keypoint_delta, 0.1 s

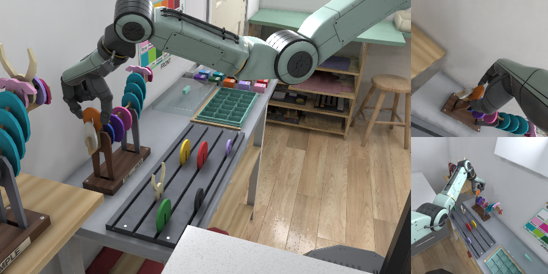R -243 391 767, 2 99 14, -95 -3 32, 26, tips 19 24 149, 20 86 150, 8 54 76, -13 52 68. Base. Camera 580, 2 50 87, 100 -3 0

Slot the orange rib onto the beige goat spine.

R499503500488500505517501495t501511498i502491499m500500500r500500500 B500500500
